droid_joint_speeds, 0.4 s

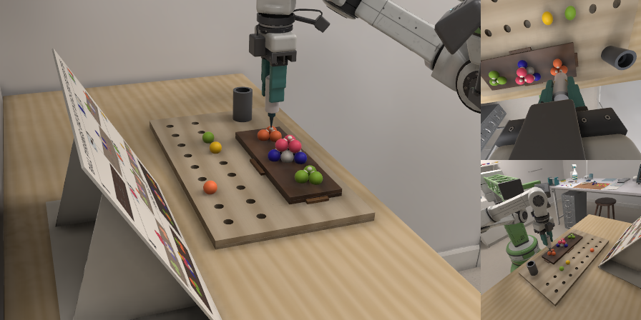R joints 53 107 -66 116 116 -103 56, 772 2 123, 0 0 -100, 23 -97 0, 27. Torso joints 196. Camera 954 1120 532, -10 -89 -44, -99 10 1

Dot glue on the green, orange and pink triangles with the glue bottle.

[0.03, 0.08, 0.06, -0.13, 0.08, -0.06, -0.11, 0.75, -0.002]
